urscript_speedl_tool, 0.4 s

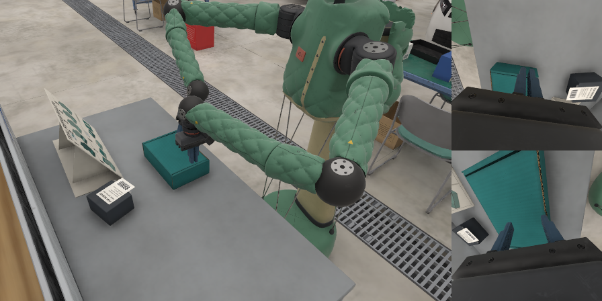R -141 818 1098, -26 94 -21, 76 33 55, 58. L -89 752 881, -1 100 1, -83 0 -56, 5. Base. Camera 939, 2 63 78, 100 -4 0

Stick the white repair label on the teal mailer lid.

speedl(in_tool([-0.053, -0.220, 0.046, 0.67, -0.15, -0.19]), a=5) # right
rq_move(144) # right
speedl(in_tool([0.001, 0.001, 0.001, 0.00, 0.00, 0.00]), a=5) # left
rq_move(237) # left
set_base([0.000, 0.000, 0.000])
